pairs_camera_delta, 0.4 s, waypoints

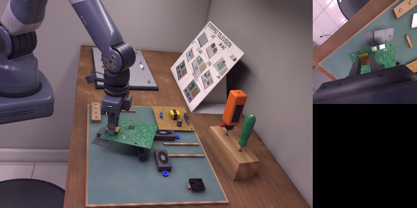R -128 72 960, -14 86 48, 16 -46 87, 25. Base. Camera 635, 14 -86 -48

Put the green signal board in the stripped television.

position x=-7 y=-81 z=+133 rotation rx=-1.4 ry=+12.1 rz=+6.5 grip=-25
